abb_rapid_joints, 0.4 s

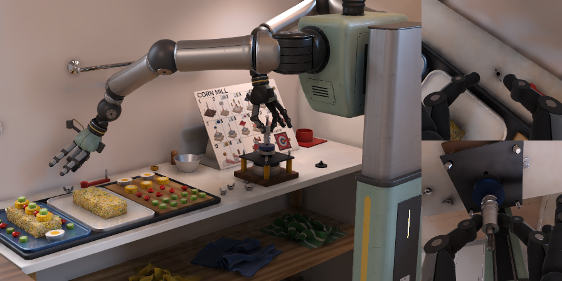R joints 109 13 -116 105 -63 27 -82, 417 -27 176, -26 2 -97, -13 -99 2, 14, tips 0 -19 145, 23 86 142, 0 13 146, -23 78 145. L joints 90 42 -124 55 -47 -13 -133, 713 566 84, 36 42 -83, 52 -83 -19, 31, tips 0 25 145, 23 -103 129, 0 -24 146, -23 -103 129. Torso joints 757. Base. Camera -1203 1620 748, 73 -63 -26, -65 -76 0
T_ROB_R: MoveAbsJ [108.8,13.4,-116.0,105.2,-63.4,26.9,-81.7], vmax, fine, tool0;
T_ROB_R: g_MoveTo 14.5;
T_ROB_R: Set_thumb [0.0,-19.1,144.6];
T_ROB_R: Set_index [23.0,86.2,141.7];
T_ROB_R: Set_middle [0.0,13.0,146.4];
T_ROB_R: Set_ring [-23.0,77.9,145.1];
T_ROB_L: MoveAbsJ [89.6,42.2,-124.3,54.6,-47.3,-12.6,-132.8], vmax, fine, tool0;
T_ROB_L: g_MoveTo 30.7;
T_ROB_L: Set_thumb [0.0,24.9,144.7];
T_ROB_L: Set_index [23.0,-102.8,128.8];
T_ROB_L: Set_middle [0.0,-23.5,146.2];
T_ROB_L: Set_ring [-23.0,-102.7,128.9];
Set_torso [756.7];
Set_base [0.0,0.0,0.0];

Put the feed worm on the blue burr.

T_ROB_R: MoveAbsJ [108.0,13.2,-116.4,105.0,-62.9,25.9,-81.7], vmax, fine, tool0;
T_ROB_R: g_MoveTo 4.3;
T_ROB_R: Set_thumb [0.0,-17.1,144.1];
T_ROB_R: Set_index [23.0,86.1,141.8];
T_ROB_R: Set_middle [0.0,10.1,145.4];
T_ROB_R: Set_ring [-23.0,77.9,145.2];
T_ROB_L: g_MoveTo 31.3;
T_ROB_L: Set_thumb [0.0,25.3,144.8];
T_ROB_L: Set_index [23.0,-102.9,128.7];
T_ROB_L: Set_middle [0.0,-23.9,146.3];
